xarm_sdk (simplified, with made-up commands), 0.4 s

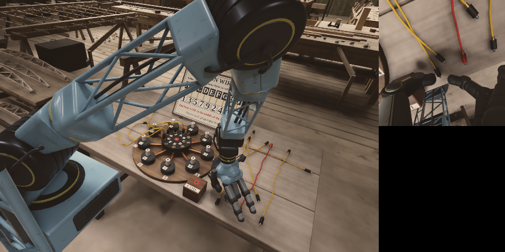R 463 -346 914, -4 -8 -100, -47 -88 9, 23, tips 0 -24 158, 30 124 157, 0 22 160, -30 125 157. Base. Camera -123 -454 1621, 75 35 -56, 46 -88 6
arm.set_servo_cartesian([462.9, -346.0, 914.1, 174.7, -0.2, -28.1])
arm.set_gripper_position(131)
arm.move_thumb(0.0, -24.3, 157.7)
arm.move_index(30.3, 124.3, 157.0)
arm.move_middle(0.0, 22.4, 160.1)
arm.move_ring(-30.3, 124.7, 156.9)
base.move(0.0, 0.0, 0.0)

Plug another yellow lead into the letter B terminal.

arm.set_servo_cartesian([462.1, -334.8, 884.6, 174.6, 0.3, -33.5])
arm.move_thumb(0.0, -25.0, 158.0)
arm.move_index(30.3, 124.6, 156.8)
arm.move_middle(0.0, 23.0, 160.6)
arm.move_ring(-30.3, 125.0, 156.7)
base.move(0.1, 0.0, 0.0)
